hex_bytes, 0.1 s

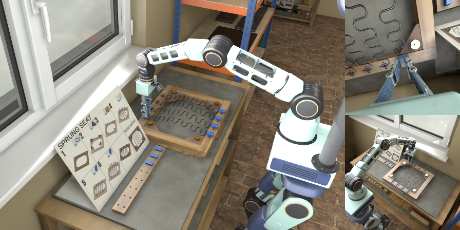R -73 988 1321, 0 100 0, -38 0 -92, 17. Base. Camera 1070, 3 60 80, 100 -5 0

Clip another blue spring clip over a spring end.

800800800800800800C8A800800800
